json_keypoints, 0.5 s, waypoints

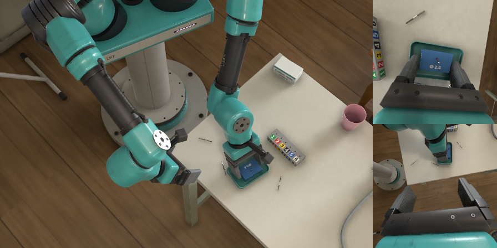R 705 -137 190, -2 66 -75, 94 27 20, 94. L 734 54 27, 44 6 -90, 14 -99 0, 69. Camera 1121 -281 1350, -40 16 -90, 42 91 -3
{"right": {"points": [708.2, -215.5, 280.1, 651.6, -152.2, 177.9, 758.8, -121.4, 201.2]}, "left": {"points": [681.7, 46.5, 134.8, 740.1, 9.6, 27.1, 727.9, 97.5, 26.9]}}

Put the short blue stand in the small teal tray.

{"right": {"points": [708.7, -216.1, 279.2, 651.5, -152.2, 177.7, 758.7, -121.2, 200.7]}, "left": {"points": [668.9, 44.7, 201.4, 729.2, -5.2, 94.1, 713.4, 107.4, 93.2]}}
